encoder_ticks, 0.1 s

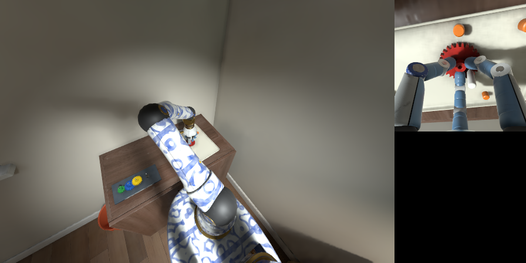R joints -19 55 -50 103 55 50 -22, 509 -134 27, 0 0 -100, 82 -58 0, 15, tips 0 -16 146, 14 8 146, -13 7 146. Torso joints 533. Base. Camera 7 111 755, 57 -34 -75, -51 -86 0
1826,2670,1477,3220,2674,2620,1794,15,0,-16,146,14,8,146,-13,7,146,533,0,0,2048

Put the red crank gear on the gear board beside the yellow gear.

1827,2671,1478,3221,2675,2619,1793,0,0,5,134,-12,-7,127,13,-8,127,533,0,0,2048
